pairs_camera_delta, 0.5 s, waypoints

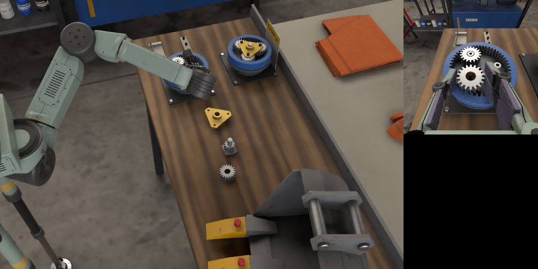R -60 -204 1533, -24 -27 93, 96 -22 18, 48. Base. Camera 1181, 0 -62 -79

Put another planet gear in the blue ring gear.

position x=-1 y=+2 z=+3 grip=+10
